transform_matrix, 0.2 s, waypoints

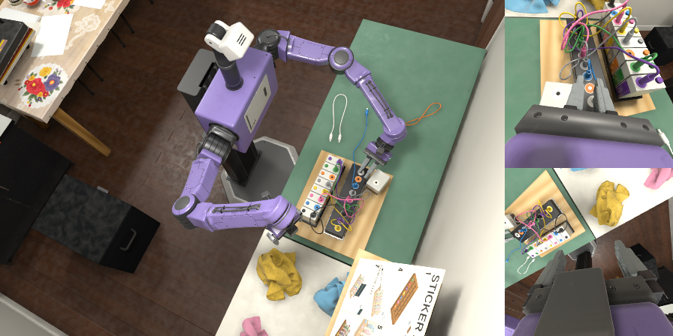R 441 -419 1209, 0 0 -100, -36 -93 0, 94. L 585 -40 927, -25 -75 -62, -95 32 0, 21. Base. Camera 660 -636 2490, -30 26 -92, 89 42 -17
right matrix: 0.933 -0.360 0.000 0.441 -0.360 -0.933 0.001 -0.419 -0.001 -0.001 -1.000 1.209; gripper: 0.094
left matrix: -0.195 -0.948 -0.250 0.585 -0.584 0.317 -0.747 -0.040 0.788 0.000 -0.616 0.927; gripper: 0.021
base: 0.000 0.000 0.000

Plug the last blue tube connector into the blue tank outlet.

right matrix: 0.937 -0.350 -0.003 0.442 -0.350 -0.937 -0.003 -0.419 -0.001 0.004 -1.000 1.209
left matrix: -0.196 -0.948 -0.249 0.586 -0.588 0.317 -0.744 -0.039 0.785 0.000 -0.620 0.949; gripper: 0.025
base: 0.000 0.000 0.001
